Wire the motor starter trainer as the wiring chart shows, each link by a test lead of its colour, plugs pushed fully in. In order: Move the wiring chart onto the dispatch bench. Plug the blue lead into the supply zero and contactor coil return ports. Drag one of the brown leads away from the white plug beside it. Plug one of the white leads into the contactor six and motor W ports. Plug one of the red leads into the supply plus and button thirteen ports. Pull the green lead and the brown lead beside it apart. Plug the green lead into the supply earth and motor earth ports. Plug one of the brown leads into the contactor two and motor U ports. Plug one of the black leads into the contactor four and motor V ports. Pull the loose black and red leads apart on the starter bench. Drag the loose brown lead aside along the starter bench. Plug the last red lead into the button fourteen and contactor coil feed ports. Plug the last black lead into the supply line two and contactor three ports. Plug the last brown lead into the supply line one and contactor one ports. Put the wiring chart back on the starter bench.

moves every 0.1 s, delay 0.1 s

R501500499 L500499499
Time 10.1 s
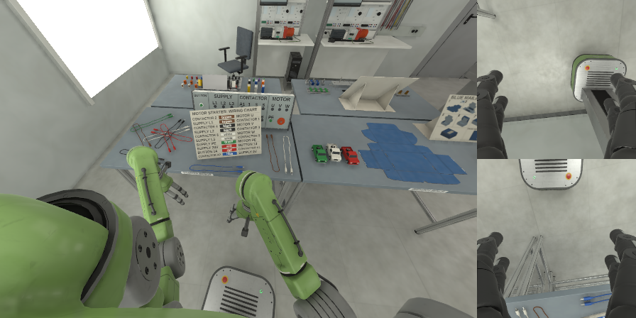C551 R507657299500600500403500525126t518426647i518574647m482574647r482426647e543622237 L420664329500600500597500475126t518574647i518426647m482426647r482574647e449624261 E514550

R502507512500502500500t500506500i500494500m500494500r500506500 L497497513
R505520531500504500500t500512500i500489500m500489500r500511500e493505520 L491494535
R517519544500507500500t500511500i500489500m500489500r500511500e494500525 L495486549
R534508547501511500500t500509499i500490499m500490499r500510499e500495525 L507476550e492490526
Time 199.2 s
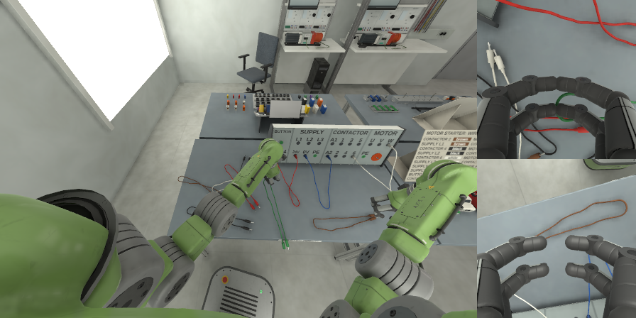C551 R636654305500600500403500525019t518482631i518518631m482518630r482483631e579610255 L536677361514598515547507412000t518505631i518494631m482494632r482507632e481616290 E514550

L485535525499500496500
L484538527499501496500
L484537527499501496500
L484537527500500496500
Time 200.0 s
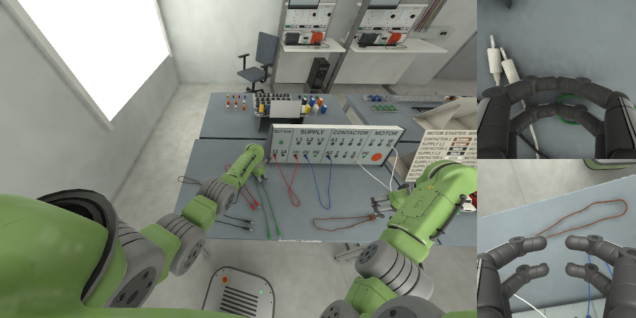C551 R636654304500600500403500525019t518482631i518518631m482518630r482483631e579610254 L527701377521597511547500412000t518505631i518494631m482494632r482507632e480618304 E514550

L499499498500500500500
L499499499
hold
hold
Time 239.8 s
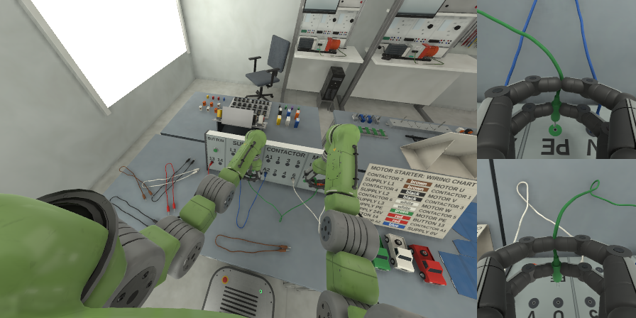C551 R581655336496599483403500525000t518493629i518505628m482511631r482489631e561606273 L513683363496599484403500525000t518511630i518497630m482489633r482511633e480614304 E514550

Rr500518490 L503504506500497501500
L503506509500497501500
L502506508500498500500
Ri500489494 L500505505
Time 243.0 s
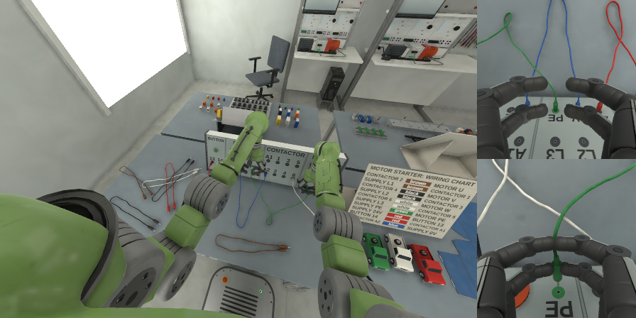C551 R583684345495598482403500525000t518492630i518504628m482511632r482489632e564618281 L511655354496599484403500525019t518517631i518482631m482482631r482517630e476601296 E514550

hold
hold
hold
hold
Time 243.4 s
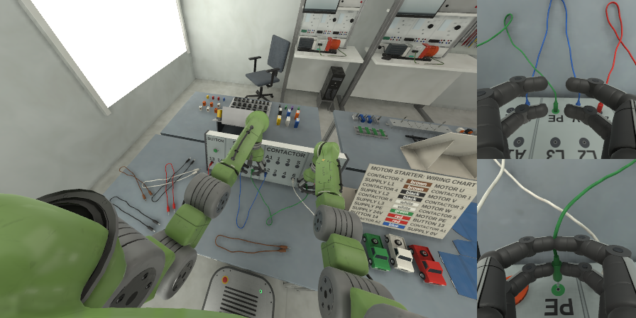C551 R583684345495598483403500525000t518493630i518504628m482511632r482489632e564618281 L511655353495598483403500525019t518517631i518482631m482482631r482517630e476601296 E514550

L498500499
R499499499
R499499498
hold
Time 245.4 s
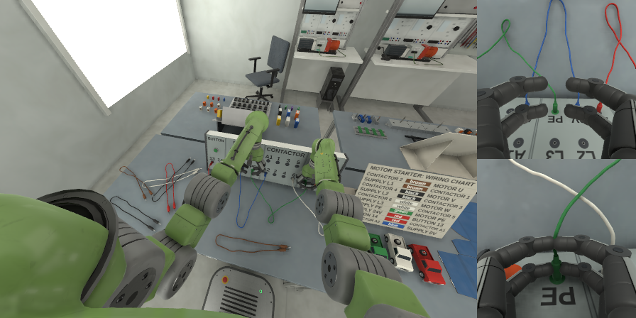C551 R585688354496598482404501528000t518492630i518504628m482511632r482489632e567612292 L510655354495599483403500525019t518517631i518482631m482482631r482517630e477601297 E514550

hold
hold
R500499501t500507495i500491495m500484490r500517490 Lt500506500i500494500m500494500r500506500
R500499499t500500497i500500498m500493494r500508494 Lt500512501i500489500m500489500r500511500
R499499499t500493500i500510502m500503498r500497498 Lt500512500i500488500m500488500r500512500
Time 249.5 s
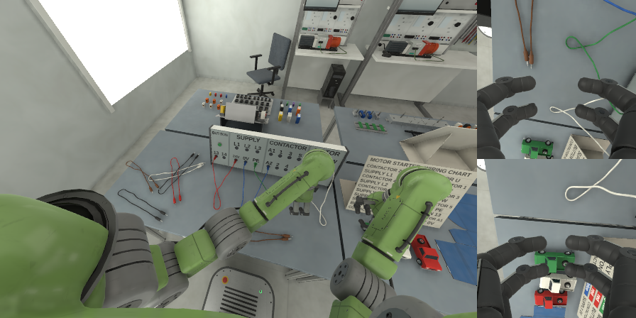C551 R615655300500600500514500599020t518482631i518518631m482517630r482483630e565621245 L553656315500600499505501600045t518531631i518469631m482469631r482531631e489612274 E514550

B462507500
B478504500
hold
hold
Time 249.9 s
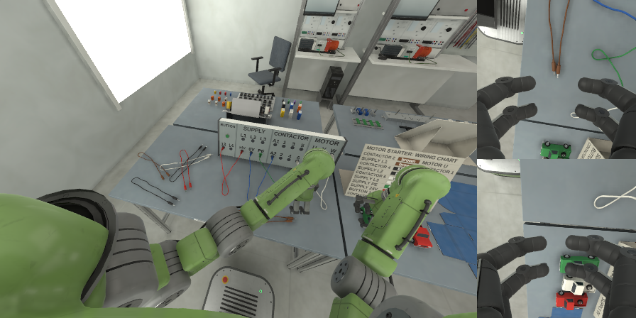C550 R616655303500600501514499599020t518482631i518518631m482517630r482483630e569621252 L554655319500600500505500600045t518531631i518469631m482469631r482531631e492613281 E514550

hold
hold
hold
hold
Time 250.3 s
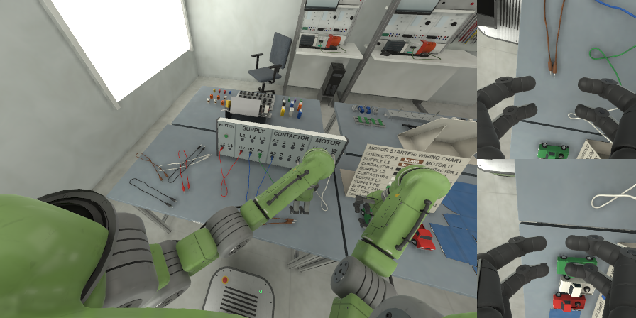C551 R615656301500600499514501599020t518482631i518518631m482517630r482483630e566621246 L553656317500600499504501600045t518531631i518469631m482469631r482531631e489612275 E514550

hold
hold
hold
hold
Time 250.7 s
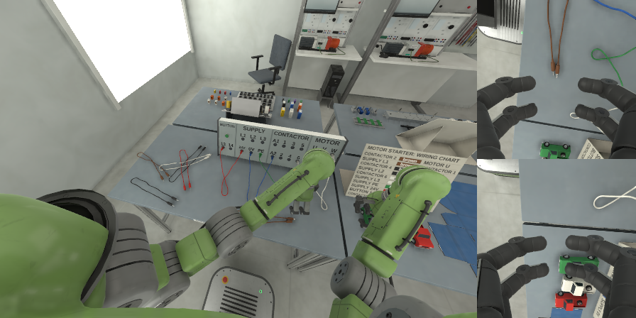C551 R616655302500600500514500599020t518482631i518518631m482517630r482483630e567621249 L554656318500600500505500600045t518531631i518469631m482469631r482531631e491612278 E514550

R490520499t500498500i500502500m500503500r500497500e493513495 L506520497
R480539497t500492500i500508500m500508500r500492500 L512540493
R476549497t500487500i500513500m500513500r500487500e483526487 L515551492e508520499
R479544499 L516548494
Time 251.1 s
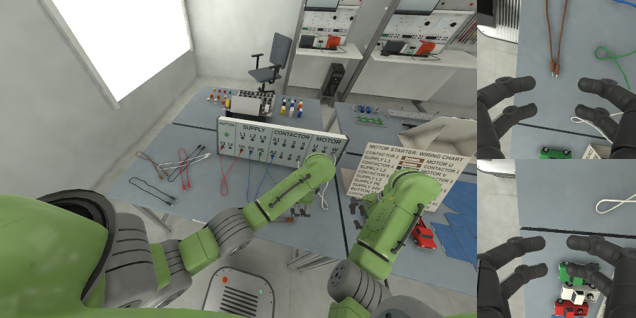C551 R612661301500600500514500599025t518479631i518520631m482520631r482480630e564624246 L556662316499600499505501600045t518531631i518469631m482469631r482531631e492615276 E514550

R486531500 L512547495
R494511500 L507540498
L502523499
L499508499
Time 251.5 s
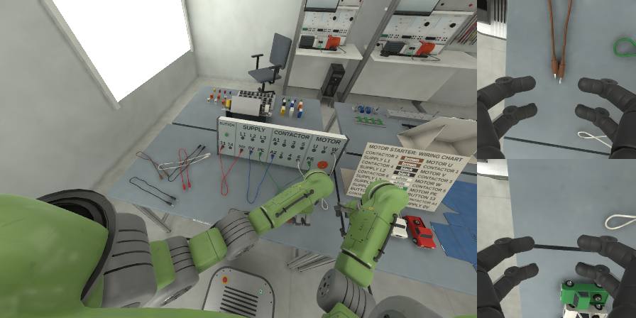C551 R606675302500600500514500599046t518469631i518531631m482531631r482470631e560631243 L561681315499600499505501600045t518531631i518469631m482469631r482531631e495621277 E514550

R498499499
L499499499501499499500
hold
hold
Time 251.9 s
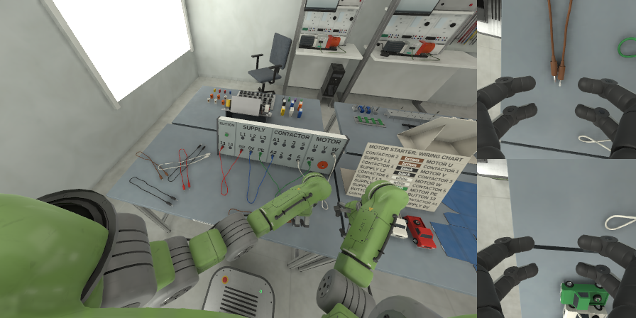C551 R606674301500600500514500599046t518469631i518531631m482531631r482469631e560631243 L562684315500600500504500600045t518531631i518469631m482469631r482531631e495622276 E514550

hold
hold
L495507509500503504500t500504503i500495505m500495505r500505505
L491515520501505507500t500507509i500490512m500490512r500510512
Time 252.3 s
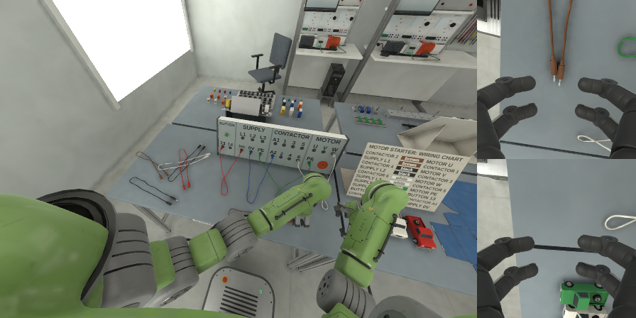C551 R606675302500600500514500599046t518469631i518531631m482531631r482469631e559631243 L562684315500600500504500600046t518531631i518469631m482469631r482531631e494622276 E514550

L490521526501506509500t500510512i500490512m500492511r500507511
L490523524501505509500m500494507r500505507
L493523515501503506500t500506505m500498503r500502503
L496521506t500502501
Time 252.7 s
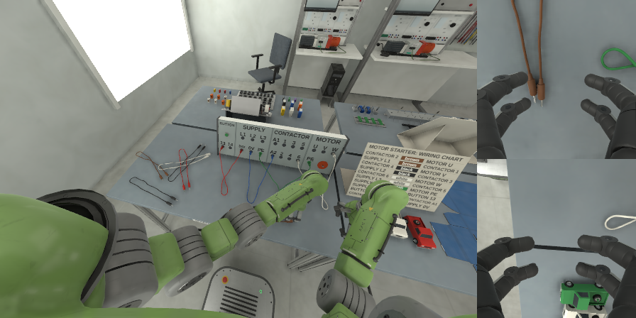C551 R606675301500600500514500599046t518469631i518531631m482531631r482469631e559631242 L558693325487599501512501599067t518541644i518458644m482458643r482541643e501619282 E514550

L498515500t501500500
L499509499t500498499
L499505500
L499504501t500500499
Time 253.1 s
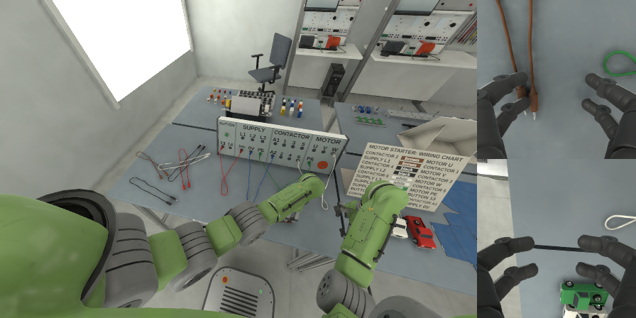C551 R606674301500600500514500599046t518469631i518531631m482531631r482469631e559631242 L558699326486599501512500599068t518541644i518458644m482458644r482542644e503620284 E514550

L499503502t500501500
L499503502
L499502504
L499502505500500499500
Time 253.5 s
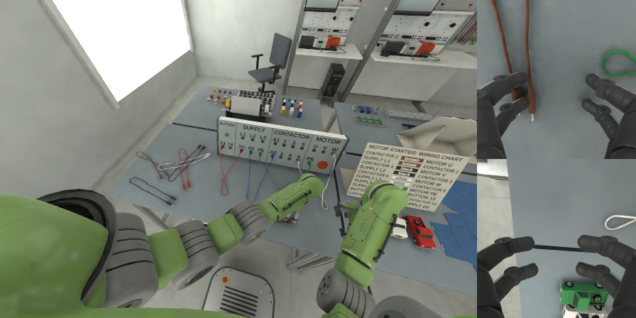C551 R606675302500600500514500599046t518469631i518531631m482531631r482469631e560631243 L558700327486599501512501599068t518542644i518458644m482456644r482542644e503619285 E514550

L497504506500500492500
L494505506499500486500m500505500
L493504504499500489500m500506501
Lm500502500
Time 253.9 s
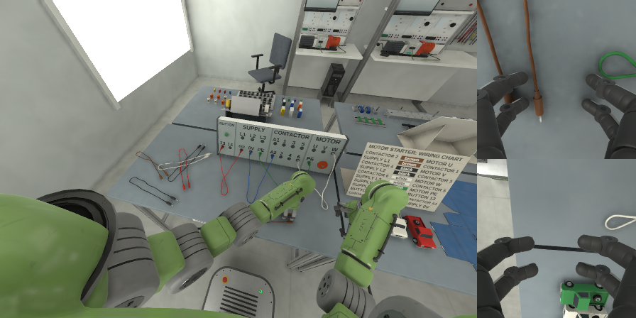C551 R606675302500600500514500599046t518469631i518531631m482531631r482469631e559631243 L557702329498600499513501599068t518542644i518458644m482458644r482542644e498623285 E514550

hold
Lm500499500
hold
hold
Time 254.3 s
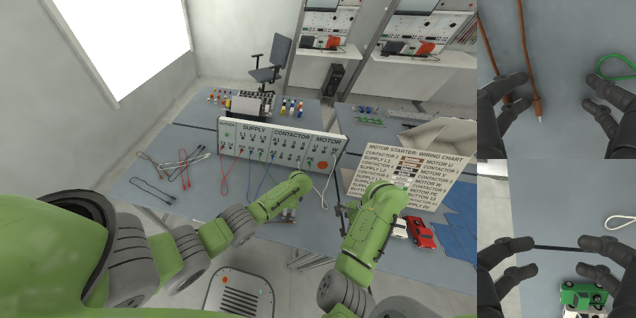C551 R606675301500600500514500599046t518469631i518531631m482531631r482469631e560631242 L557702329500600499513500599068t518542644i518458644m482459644r482542644e496625284 E514550

L498503499501499500500t500495494i500506492m500505492r500494492
L498507499t500490490i500511487m500511487r500489487
L498508499t500488488i500511488m500511488r500489488
L499507500t500492493i500510494m500510494r500490494
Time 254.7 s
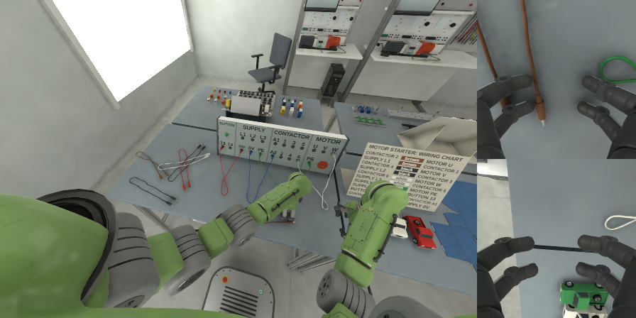C551 R606674301500600500514500599046t518469631i518531631m482531631r482469631e560631242 L557704329500600500512500599051t518534636i518467634m482467634r482533634e496625284 E514550

L499506499i500510498m500510498r500490498
L499504499t500498499i500512500m500512500r500488500
L499502499t500496500i500512500m500512500r500488500
Lt500494500i500512500m500512500r500488500
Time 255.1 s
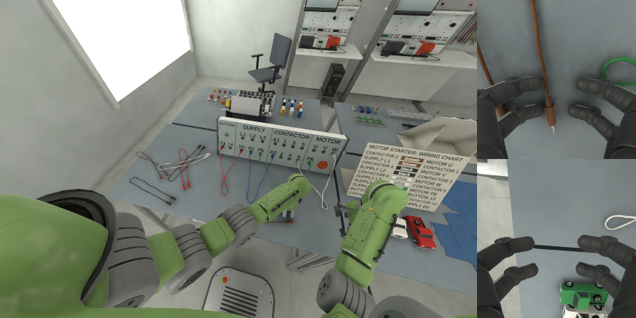C551 R606675301500600500514500599046t518469631i518531631m482531631r482469631e559631243 L557706329500600500512500599032t518528631i518480631m482480631r482520631e496625285 E514550

Lt500492500i500505500m500505500r500495500
Lt500488500i500504500m500505500r500496500
Lt500489500m500500499r500500499
Lt500500499i500504498m500505498r500495498
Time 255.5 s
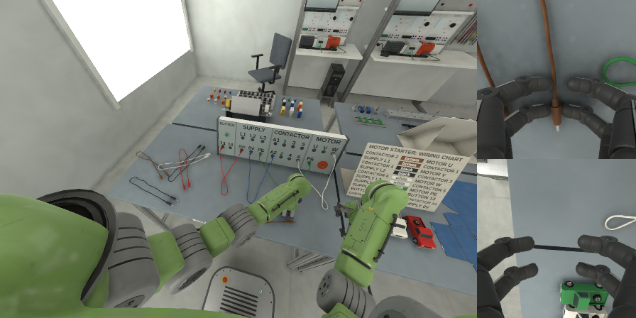C551 R606674302500600500514500599046t518469631i518531631m482531631r482469631e560631243 L557706330500600500512500599012t518516631i518488631m482487631r482513631e497625285 E514550

Lt500499497i500511495m500512495r500488495
L498499499t500495496i500515492m500517492r500482492
L498495499t500493496i500513493m500517491r500482491
L499487499t500494498i500510495m500518491r500482491
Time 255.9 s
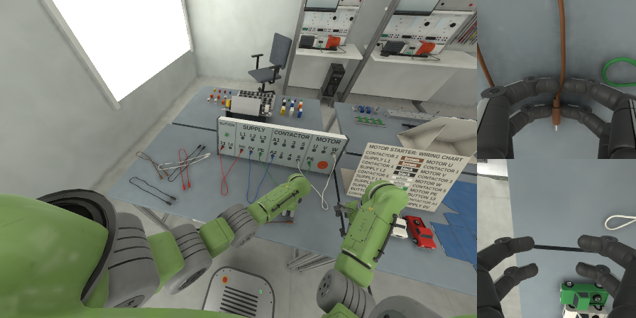C551 R606675301500600500514500599046t518469631i518531631m482531631r482469631e560631243 L557706329500600500512500599000t518512628i518497627m482489630r482512631e496625284 E514550

L499474499r500481490
R498499500 L493466501
R494500501 L480464504t500494497i500510495m500519490r500480489
R485502506500499500500 L465466508
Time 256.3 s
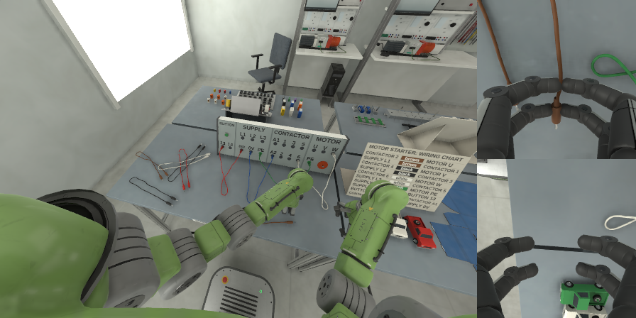C551 R606675302500600500514500599046t518469631i518531631m482531631r482469631e559631242 L555695330500600501512499599000t518512628i518498628m482489631r482512632e494625283 E514550

R469506513500497500500 L452472511i500510494
R455508519500495500500 L445478513t500493497i500510494m500520489r500479489
R449509520500494500500 L443480514r500479488
R448509517500494500500 L442480514i500511494
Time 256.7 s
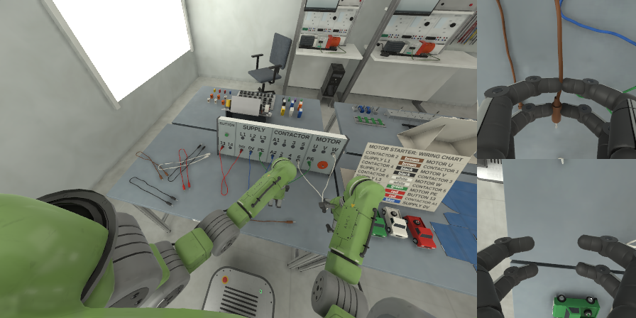C551 R592677308500600499509501600046t518469631i518531631m482531631r482469631e556633242 L536684335501600501512499599000t518511629i518498628m482490632r482512633e482627280 E514550

R448510513501494500500 L443480514m500520488r500478487
R447510508501494501500 L451483511
R446510503501495501500 L472490506t500493496
R454508500500496501500
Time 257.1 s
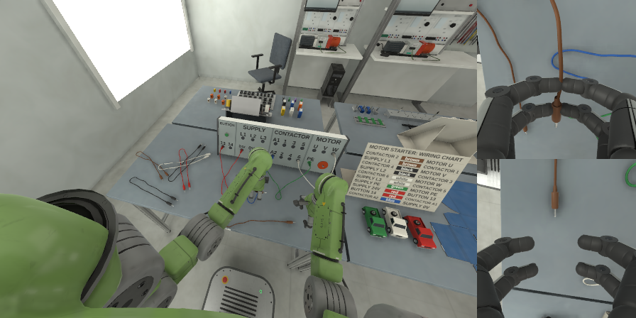C551 R571682313501600500501500600046t518469631i518531631m482531631r482469631e552636241 L516677340501600501512499599000t518511630i518498628m482490632r482512633e471627277 E514550

R475504499500497501500
R493501500
hold
hold
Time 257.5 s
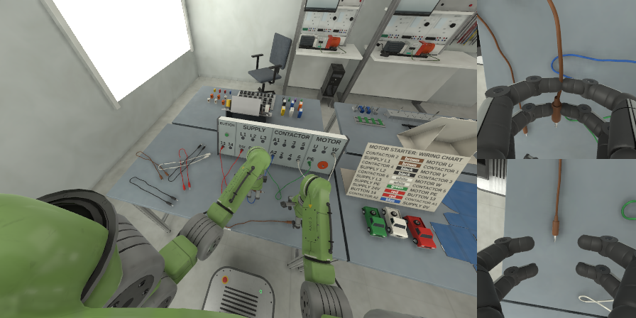C551 R561684313500600500497500600046t518469631i518531631m482531631r482469631e550638239 L515677340500600500512500599000t518511630i518499628m482490632r482512633e471627278 E514550

Lt501492495
R499500499i500498500m500498500r500502500
R492512499500503500500t500506500i500492500m500493500r500507500 Li500511493
R484528499500505500500t500511500i500490500m500490500r500510500
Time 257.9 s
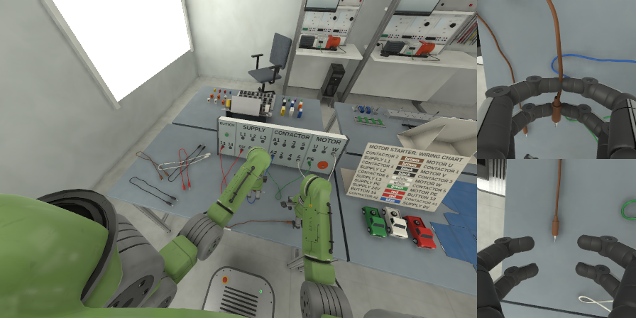C551 R561684313500600500498500600045t518469631i518530631m482530631r482470631e550638239 L515677340500600500512500599000t519511630i518499628m482490632r482512633e471627278 E514550

R481537499501506500500t500502499i500495498m500495499r500505499e497511493
R483536499501505500500t500498500i500499500m500499500r500501500
R489532498501503500500t500501500i500498500m500498500r500502500
R495525499
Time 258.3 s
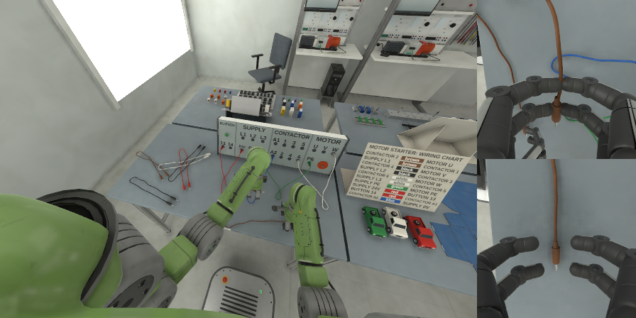C551 R554699313500600499505501600034t518474630i518523630m482523630r482477630e549642237 L515677340500600500512500599000t519511630i518499628m482490632r482512633e471627278 E514550

R499517499t500505500
R499512499t500503499i500495498m500495498r500505498
R500506499t500501500i500499500m500499500r500501500
Rt500501499i500497499m500497499r500503499
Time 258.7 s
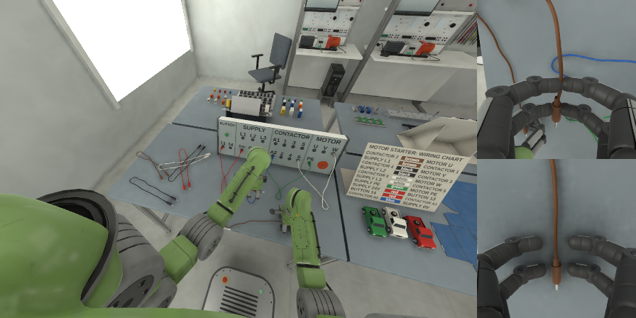C551 R554706313500600500506500600024t518479630i518519630m482519630r482481629e548644236 L515677340500600500512500599000t519511630i518499627m482490632r482512633e471627278 E514550

Rt500504499i500494498m500494498r500506498
Rt500505498i500492497m500492497r500508497
Rt500499502i500503502m500503502r500497502
Rt500497502
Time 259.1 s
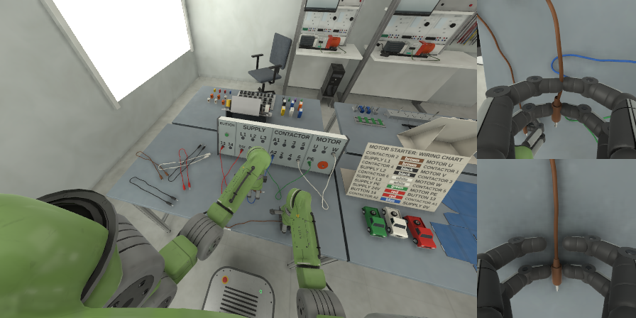C551 R554706313500600500506500600015t518483628i518513628m482514628r482486628e548644236 L515677340500600500512500599000t519511630i518499627m482490632r482512633e471626278 E514550

Rr500493503
Rt500498501i500504501m500503501
Rm500503501
Rt500499501r500498501
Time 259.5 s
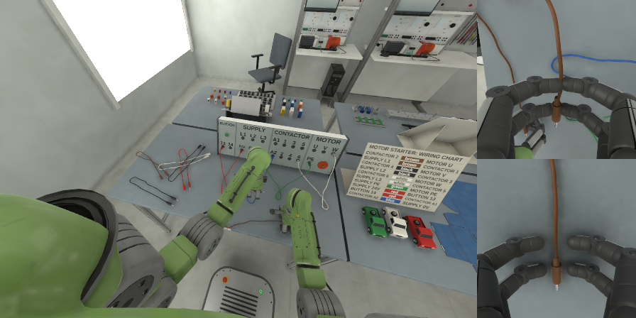C551 R554706313500600500506500600024t518480630i518520630m482520630r482480630e549644236 L515677340500600500512500599000t519511630i518500627m482490632r482512633e471626278 E514550

Li500510495
hold
R500502499 Lm500521488
R500500499r500498500
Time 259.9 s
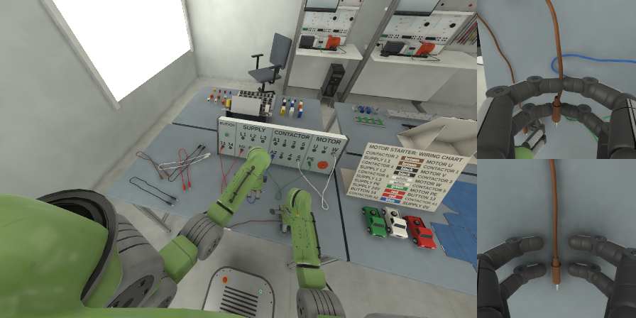C551 R554706313500600500506500600025t518479631i518521631m482521631r482480631e548644236 L515677340500600500512500599000t519512630i518499627m482490632r482512633e471626278 E514550

Ri500499500
Rm500501500r500499500
Rr500501500 Lr500477486
hold
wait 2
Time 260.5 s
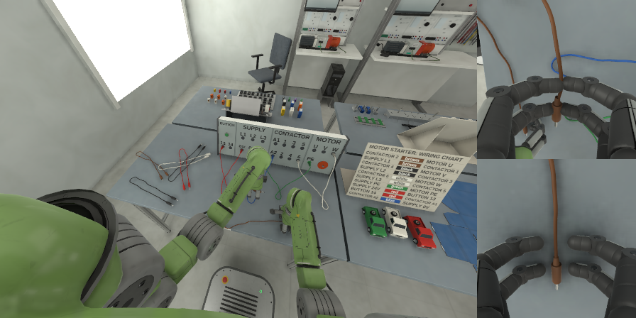C551 R554706313500600500506500600025t518479631i518520631m482521631r482479631e548644236 L515677340500600500512500599000t519512631i518500627m482490633r482512633e471626278 E514550

R499502500
Rm500499500 Lt500496498i500518491
hold
Ri500501500
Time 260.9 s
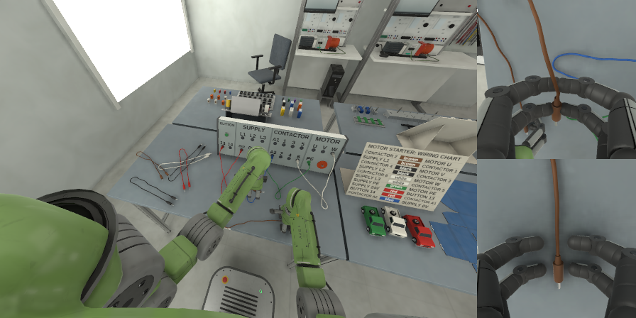C551 R554706314500600501506499600025t518479631i518520631m482521630r482479630e548644238 L515677341500600501511499599000t519507627i518498630m482490633r482512633e470627279 E514550

hold
hold
Rt500503500i500497500m500497500r500503500
Rt500508500i500491500m500491500r500508500
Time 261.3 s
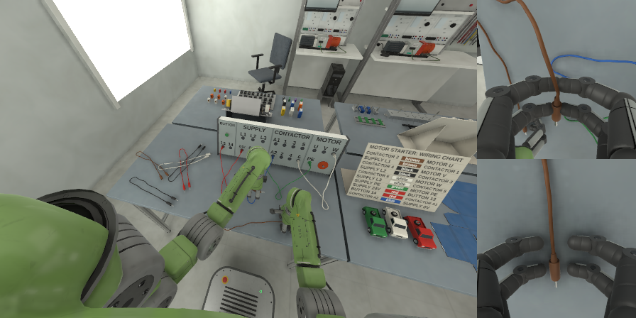C551 R554706314500600500506500600025t518480630i518520630m482520630r482480630e549644236 L515677340500600500512500599000t519508627i518498630m482490633r482512633e471626278 E514550

Rt500501499i500498499m500498499r500502499
Rt500504498i500493497m500493497r500507497
Rt500507496i500489494m500489494r500512494
Rt500508497i500488494m500488494r500513494
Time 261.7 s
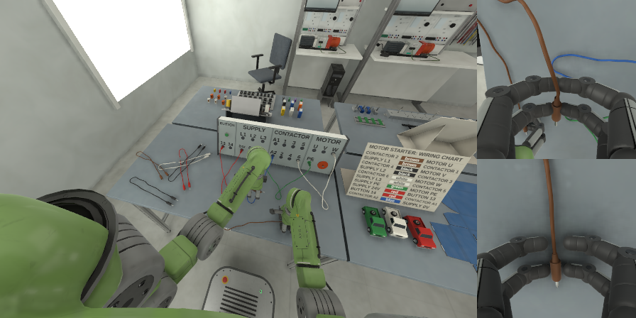C551 R554706314500600500506500600014t518484629i518515629m482515629r482485629e548644236 L515677340500600500512500599000t519508628i518498630m482490633r482512633e471626278 E514550

Rt500506498i500491496m500489495r500511495
Rt500505499i500494498m500488495r500512495
Ri500494498
Rt500505498i500492497m500487494r500513494
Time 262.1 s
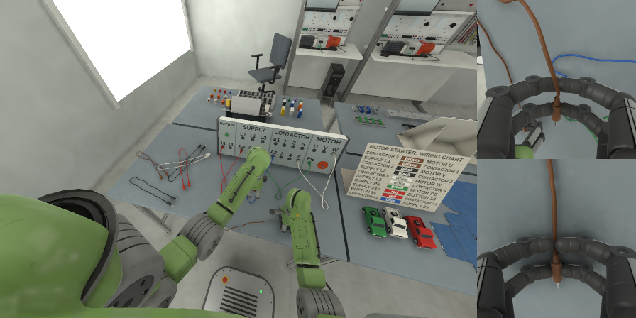C551 R554706313500600500506500600000t518491627i518507626m482512628r482488628e548644236 L515677340500600500512500599000t519508628i518498630m482490633r482512633e471626278 E514550

R500498499t500506498m500486494r500514494
R500494499i500491496
R500486499t500506497m500485493r500515493
R499476499t500507497i500490495
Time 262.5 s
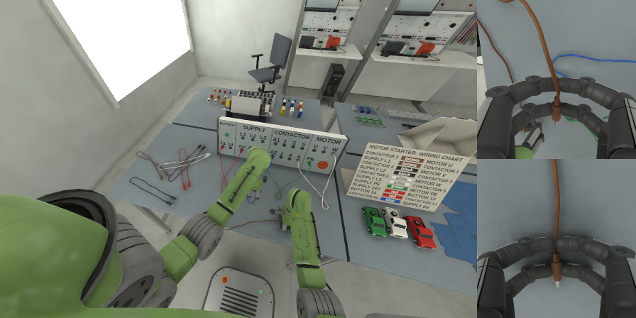C551 R554705313500600500506500600000t518492628i518507628m482511630r482489630e548644236 L515677340500600500512500599000t519508628i518498630m482490633r482512633e471626278 E514550

R506468499500497500500m500484492r500516492 L505494492500492500500
R517462499500492500500t500507496 L514485482500479500500
R532463498499486500500i500489494m500484491 L522479474500468500500
R546469497499479500500r500517491 L525476470500463500500
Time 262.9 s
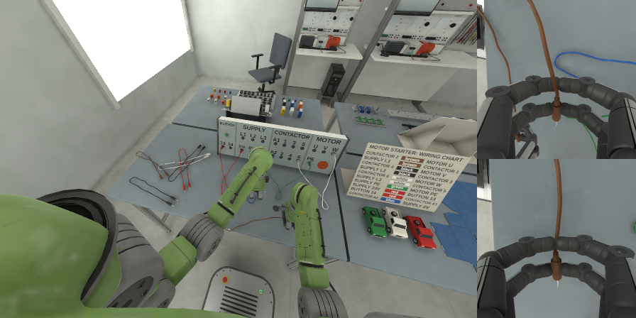C551 R557693313500600501501499600000t518493629i518507629m482511631r482488631e549641236 L518674337500600500498500600000t519508628i518498630m482490633r482512633e471625276 E514550

R555474496499475500500t500507496 L526475469499462500500
R558475494499474499500 L527475469499462500500
R557475491500474499500 L526475469499462500500
R556475488500474499500r500517490 L526474469499461499500e510487494
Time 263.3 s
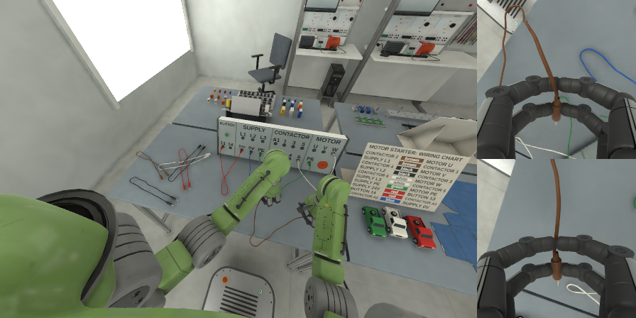C551 R578681312499600500468499595000t518493629i518507629m482511631r482489631e553635241 L528664325500600501447499585000t519508628i518498630m482490633r482512633e474617272 E514550

R555475484500474499500m500483491e509488505 L526474469499461499500e513493496
R555475481499474499500e509496505 L526475469499461500500e514491496
R554475479499474499500i500488493e512500507 L525475469499461500500e515488496
R553474477499474499500e513499507 L525475470499462500500e515485496
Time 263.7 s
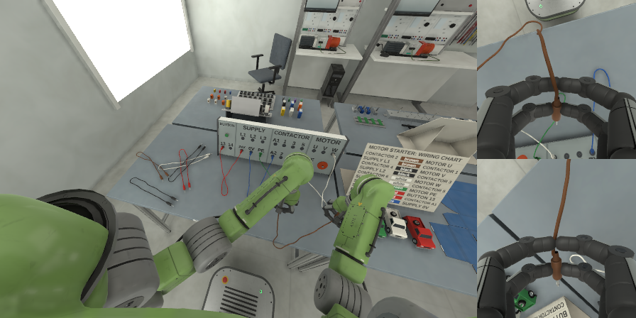C551 R601672306500600501435499576000t518493629i518507629m482511631r482489631e559630244 L540654312500600501410500543000t519508628i518498630m482490633r482512633e478612270 E514550

R551474473499474500500e514499505 L519481477499471500500e512488497
R549473470499474500500t500508495 L509490489500486500500
R546473468499474500500
R542471466499474499500m500483490
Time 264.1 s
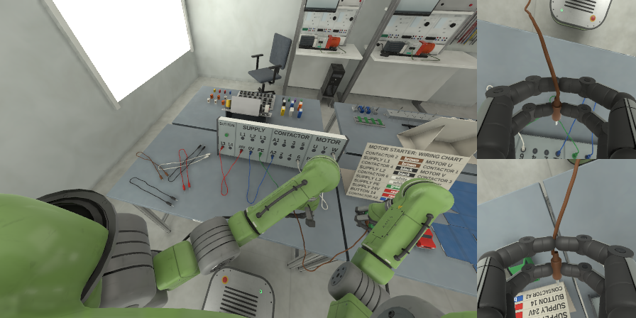C551 R622661295499600501412499547000t518493629i518506629m482511631r482489631e569626246 L547647303499600500400499505000t519508628i518498630m482490633r482512633e482608268 E514550

R539470463499474499500 L497499499499500499500
R538470461499474499500
R528477470500480499500
R513489486
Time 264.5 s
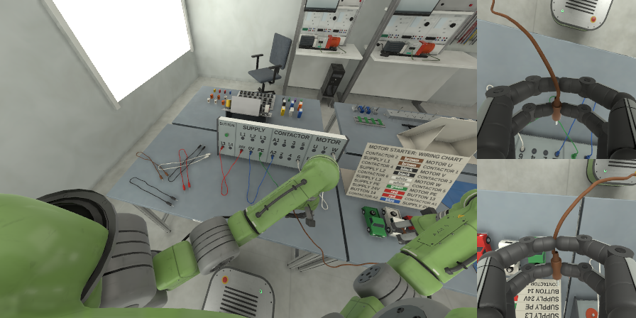C551 R640649280499600500401499512000t518493629i518506629m482511631r482489631e577613244 L547646303500600500400500505000t519508628i518498630m482490633r482512633e482607268 E514550

R502497497
hold
L498500500
hold
